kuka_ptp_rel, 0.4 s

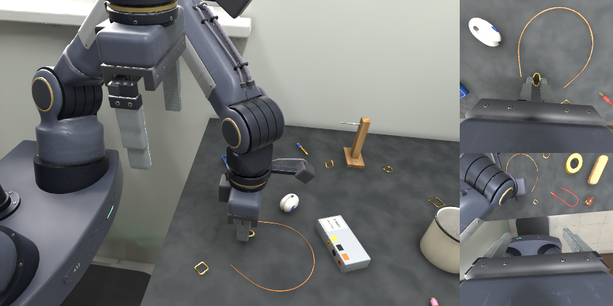R joints -33 13 6 85 -17 95 39, 369 -78 279, 0 0 -100, 0 -100 0, 110. L joints -22 46 8 88 -28 58 45, 475 2 20, 0 0 -100, -2 -100 0, 17. Torso joints 404. Camera 490 -378 482, -9 79 -61, 99 14 3

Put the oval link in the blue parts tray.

L: PTP_REL {A1 -0.88, A2 -2.95, A3 0.81, A4 -2.20, A5 1.50, A6 5.16, A7 -1.07}
L: GRIP(11.7)
